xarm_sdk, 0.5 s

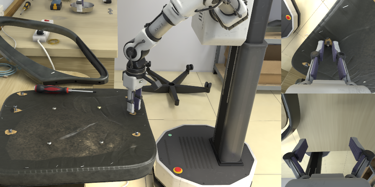R 680 -248 239, 0 0 -100, 0 -100 0, 96. L 437 466 103, 0 0 -100, 71 70 0, 20. Camera 516 1561 767, -8 -87 -49, -100 6 5
right.set_servo_cartesian([679.5, -247.6, 239.4, 179.8, 0.1, -0.1])
right.set_gripper_position(850)
left.set_servo_cartesian([437.4, 465.6, 102.6, 179.8, -0.2, 134.5])
left.set_gripper_position(177)

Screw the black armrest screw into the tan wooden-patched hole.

right.set_servo_cartesian([679.5, -247.6, 239.3, 179.9, 0.1, -0.1])
left.set_servo_cartesian([437.3, 465.0, 102.9, 179.6, -0.1, 97.1])
left.set_gripper_position(71)
